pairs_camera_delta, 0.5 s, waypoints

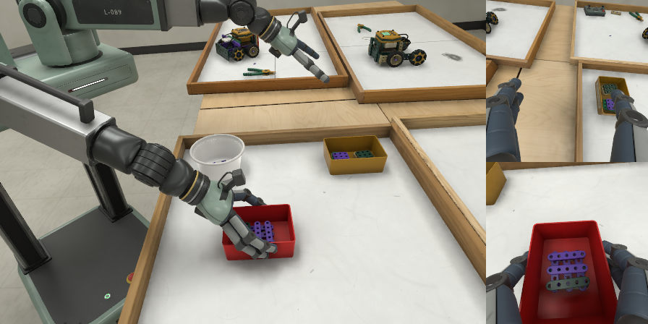R 42 128 655, 79 50 35, -1 58 -81, 94, tips 0 -57 146, 12 55 147, -12 54 147. L 197 -249 884, 81 47 36, 3 58 -82, 126, tips 0 75 145, 12 -74 146, -12 -74 147. Camera 524, -8 -81 -58

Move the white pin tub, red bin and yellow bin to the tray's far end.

R: position x=-1 y=-15 z=-11 grip=-15 thumb thumb_x=+0 thumb_y=+9 thumb_z=+0 index index_x=+0 index_y=-9 index_z=+0 middle middle_x=+0 middle_y=-9 middle_z=+0 | L: position x=+0 y=+0 z=+0 thumb thumb_x=+0 thumb_y=+0 thumb_z=+0 index index_x=+0 index_y=+0 index_z=+0 middle middle_x=+0 middle_y=+0 middle_z=+0
